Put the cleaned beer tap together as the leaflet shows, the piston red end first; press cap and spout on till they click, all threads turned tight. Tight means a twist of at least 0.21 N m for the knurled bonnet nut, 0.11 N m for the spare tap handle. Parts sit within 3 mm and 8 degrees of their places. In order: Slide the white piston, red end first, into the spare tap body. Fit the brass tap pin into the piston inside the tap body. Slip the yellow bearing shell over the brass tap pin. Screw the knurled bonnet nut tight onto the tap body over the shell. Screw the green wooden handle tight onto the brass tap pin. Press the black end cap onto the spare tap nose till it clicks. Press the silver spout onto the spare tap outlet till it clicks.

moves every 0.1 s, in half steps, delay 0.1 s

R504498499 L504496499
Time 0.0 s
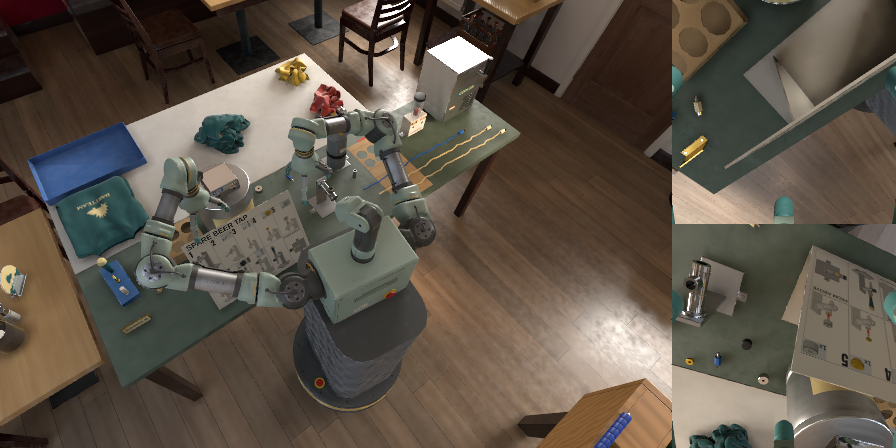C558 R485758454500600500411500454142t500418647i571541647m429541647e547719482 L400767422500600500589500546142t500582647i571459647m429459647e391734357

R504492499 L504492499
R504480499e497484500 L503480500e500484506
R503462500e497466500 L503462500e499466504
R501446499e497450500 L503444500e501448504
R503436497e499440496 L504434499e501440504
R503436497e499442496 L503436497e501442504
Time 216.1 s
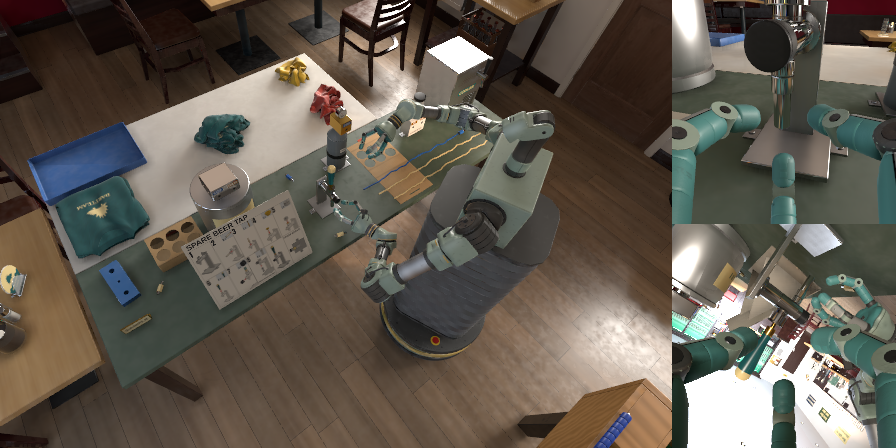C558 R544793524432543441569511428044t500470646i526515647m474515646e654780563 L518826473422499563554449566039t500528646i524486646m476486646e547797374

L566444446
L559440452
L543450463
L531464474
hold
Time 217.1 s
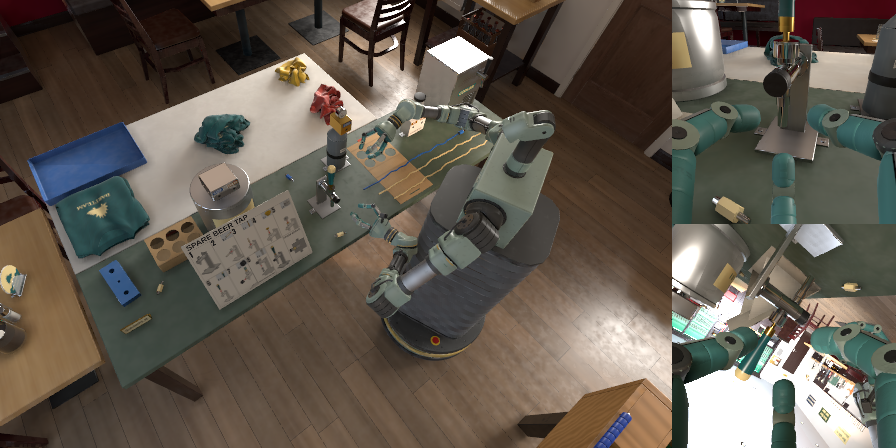C558 R544793524432543441569510428044t500470646i526515647m474515646e654780563 L533813461422499563554449566039t500528646i524486646m476486646e551796362

hold
hold
hold
hold
hold
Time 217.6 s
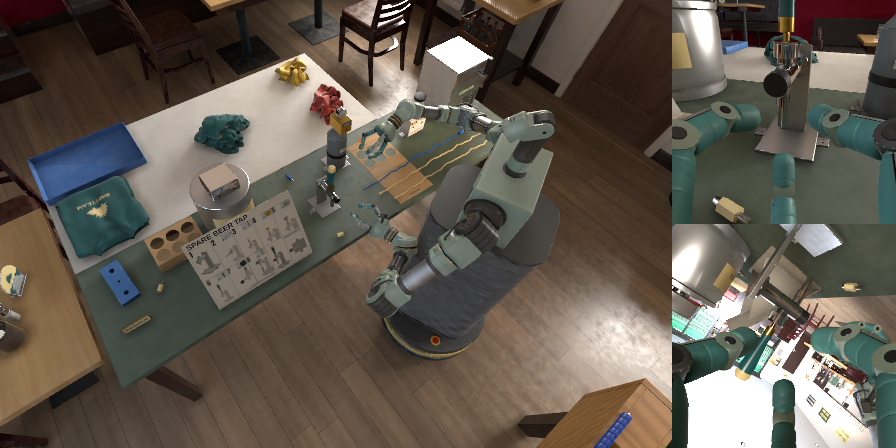C558 R544793524432543441569511428044t500470646i526515647m474515646e654780563 L533813461422499563554449566039t500528646i524486646m476486646e551796362

done
